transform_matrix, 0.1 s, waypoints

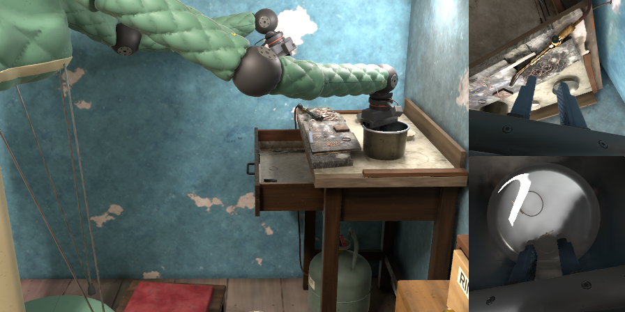R 860 -644 16, 0 0 -100, -98 17 0, 27. L 937 -237 172, 27 -40 -88, 96 12 24, 30. Camera -528 -1504 575, 64 69 -34, 73 -68 -3
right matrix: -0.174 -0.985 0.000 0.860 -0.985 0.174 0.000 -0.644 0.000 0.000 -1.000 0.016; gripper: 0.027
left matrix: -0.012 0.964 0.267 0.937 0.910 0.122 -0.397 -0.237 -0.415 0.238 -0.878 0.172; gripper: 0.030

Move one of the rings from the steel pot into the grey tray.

right matrix: -0.173 -0.985 -0.003 0.860 -0.985 0.173 -0.005 -0.645 0.005 0.002 -1.000 0.019; gripper: 0.000
left matrix: -0.017 0.964 0.264 0.937 0.910 0.125 -0.395 -0.237 -0.414 0.234 -0.880 0.172
